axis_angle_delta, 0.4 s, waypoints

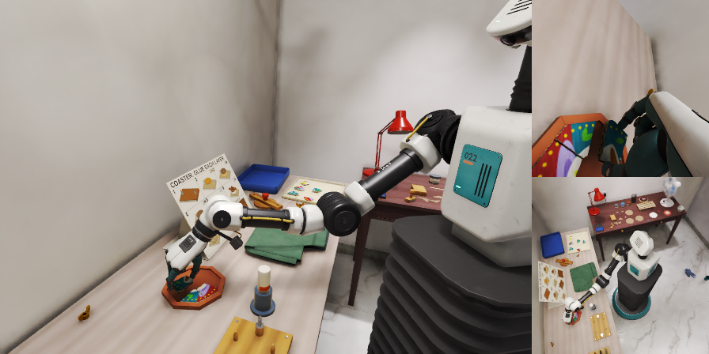R 688 -204 53, 15 -21 -97, 80 60 0, 31, tips 14 15 124, 15 77 125, 6 45 64, -10 42 58, -22 41 52. Base. Camera 591 458 588, -17 -93 -34, -98 17 4

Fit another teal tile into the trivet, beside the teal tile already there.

position: 0.1 0.2 -1.0; rotation: 0.49 -0.82 -0.31 0.2; gripper: 1.7; thumb: 0.0 0.8 -0.1; index: 0.1 -0.7 -0.1; middle: 0.0 0.0 0.0; ring: 0.0 0.0 0.0; little: 0.0 0.0 0.0
base: 0.0 0.0 0.1
